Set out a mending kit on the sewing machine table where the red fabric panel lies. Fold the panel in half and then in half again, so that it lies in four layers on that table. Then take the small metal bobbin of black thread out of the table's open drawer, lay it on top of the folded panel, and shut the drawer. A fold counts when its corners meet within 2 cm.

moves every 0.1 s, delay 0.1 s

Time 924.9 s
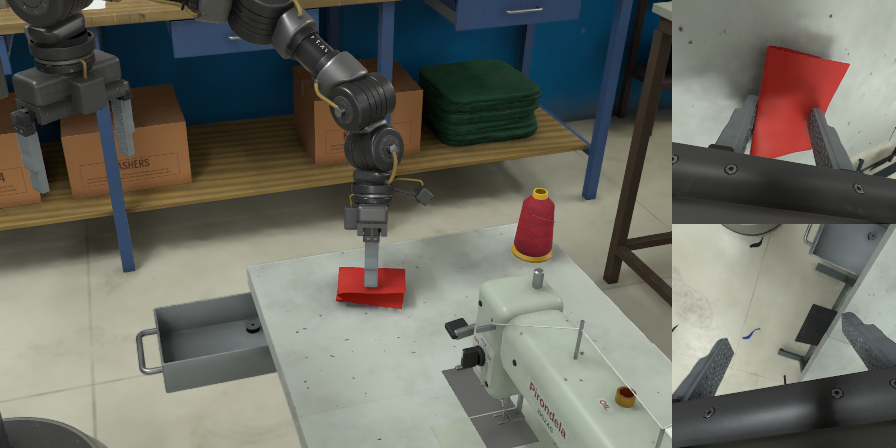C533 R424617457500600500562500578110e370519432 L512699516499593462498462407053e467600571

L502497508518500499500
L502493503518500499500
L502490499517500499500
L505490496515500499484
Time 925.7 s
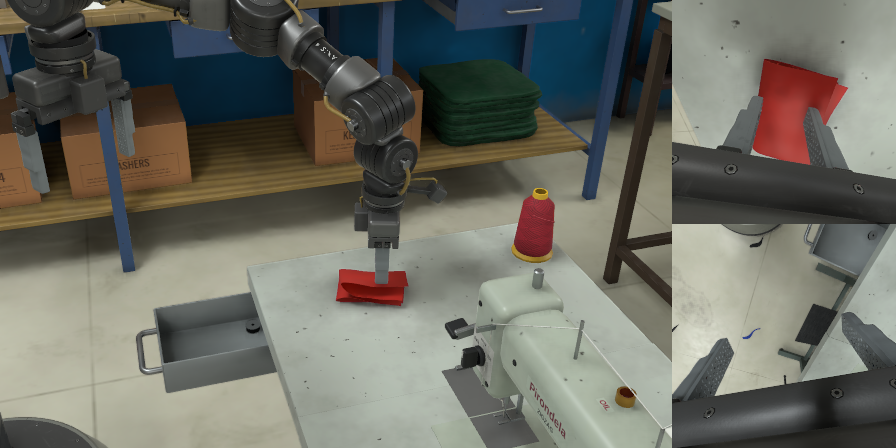C533 R425617457500600500562500578110e370519431 L517695517500600503498503400035e470595544

L507511493502500500500
L503514497
L500515499
L500511500500500499497
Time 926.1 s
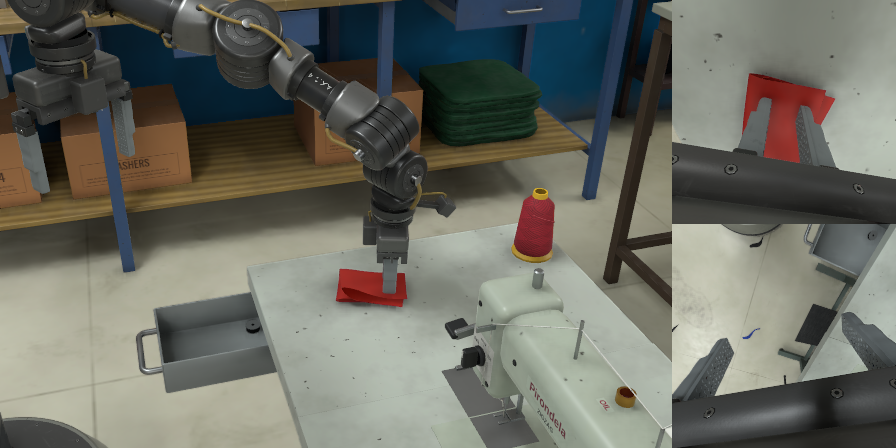C533 R425617457500600500562500578110e370519432 L519700514499600506498506400027e466603528

L500506500500501499509
L500503502500500500514
L500503504
L500503505500500500504
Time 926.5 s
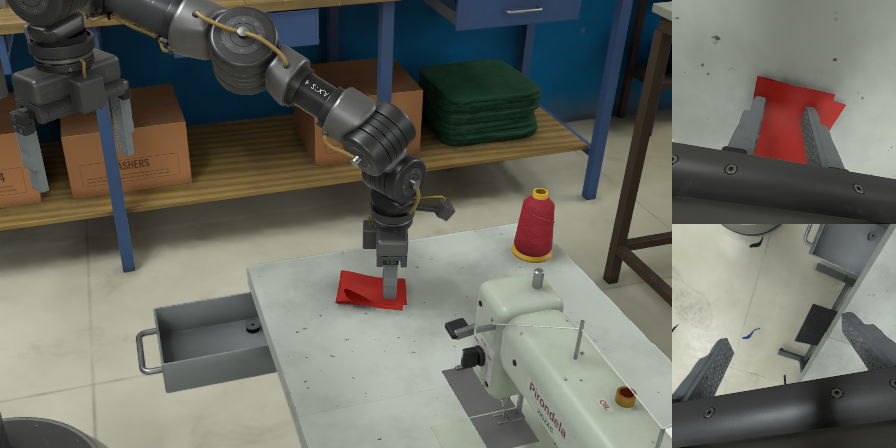C533 R424617458500600500562500578110e371519432 L520701515500600505498505400037e465605527

L500504505499500500500
L499504504498500501500
L499504504497500501500
L499504503498500500500
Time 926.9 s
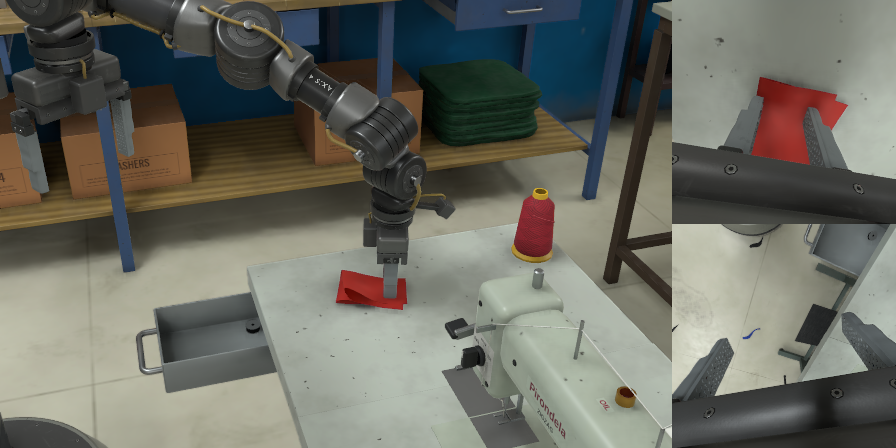C533 R424617457500600500562500578110e370519431 L520701516500600502498502400042e466604531

L499504502499500500500
hold
hold
L499494501
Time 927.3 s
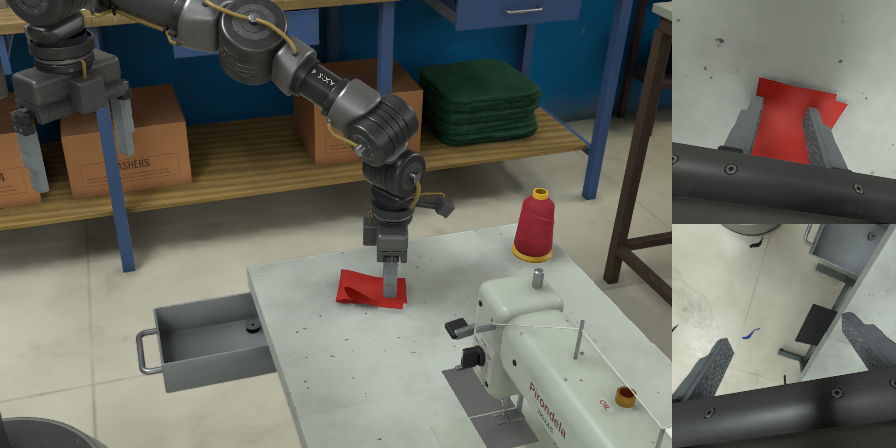C533 R424617458500600500562500578110e370519432 L520701516500600500497500400042e467603534

L497485502
L487483502
L474486501
L465491501
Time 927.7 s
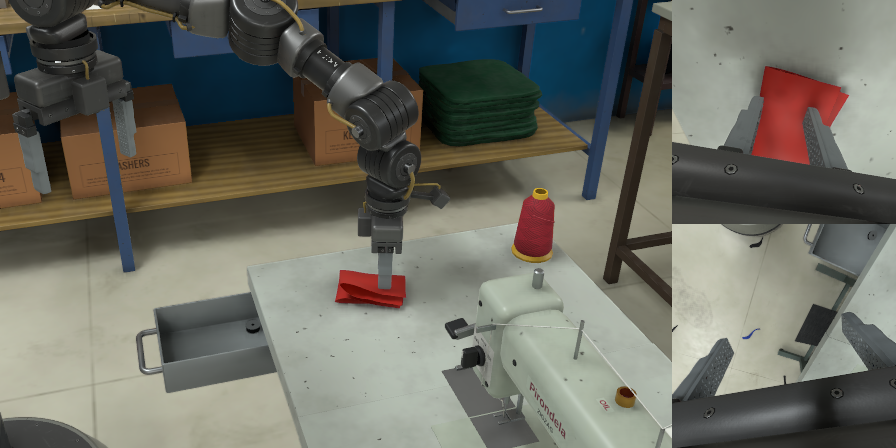C533 R425617457500600500562500578110e370519432 L517697517500600500498500400041e470598542

L464498500
L472508500
L483515500
L493517500
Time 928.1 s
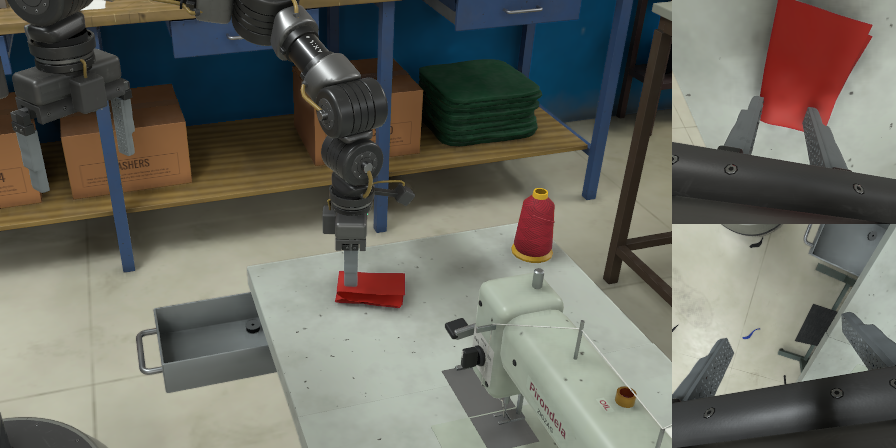C533 R425617458500600500562500578110e370519431 L503697517500600501498501400041e470596557

L498515500
L499509500
hold
hold
